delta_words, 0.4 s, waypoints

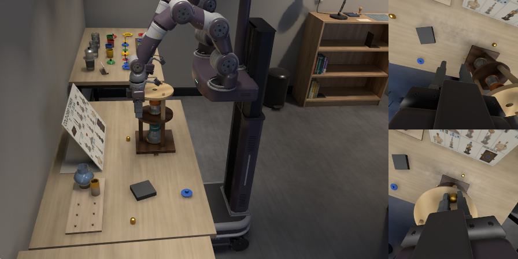R -217 770 1637, -20 97 -17, -63 0 77, 21. L -198 794 1415, 1 100 0, -24 0 97, 34. Base. Camera 1103, 3 52 85, 100 -6 0

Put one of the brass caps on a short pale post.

R down 1 open 10 L right 0 B500500500
